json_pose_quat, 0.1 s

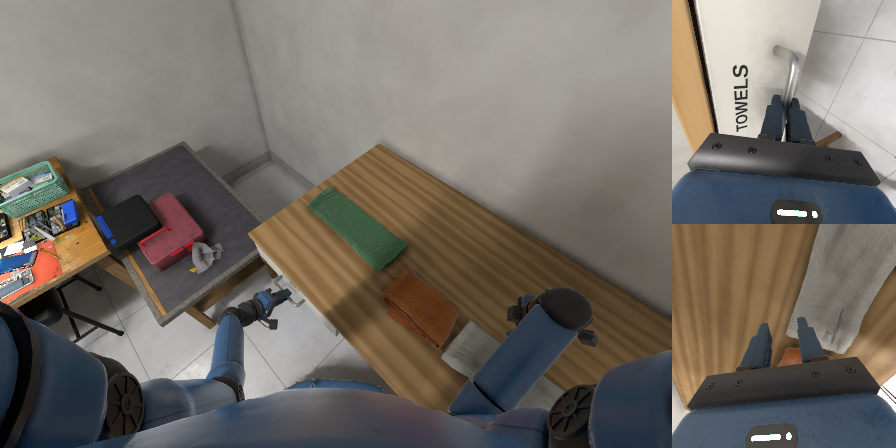R 320 -446 933, 13 -15 -98, -94 28 -17, 38. L 460 204 695, 60 -56 -57, -42 38 -82, 12. Base. Head 3 54. Camera 103 4 1652, 58 3 -81, 5 -100 0
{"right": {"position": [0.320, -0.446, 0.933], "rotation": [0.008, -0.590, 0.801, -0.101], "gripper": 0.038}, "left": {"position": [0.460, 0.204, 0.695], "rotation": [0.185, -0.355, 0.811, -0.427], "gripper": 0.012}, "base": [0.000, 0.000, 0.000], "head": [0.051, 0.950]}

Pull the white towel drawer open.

{"left": {"position": [0.456, 0.207, 0.695], "rotation": [0.186, -0.354, 0.811, -0.427], "gripper": 0.000}, "head": [0.050, 0.950]}
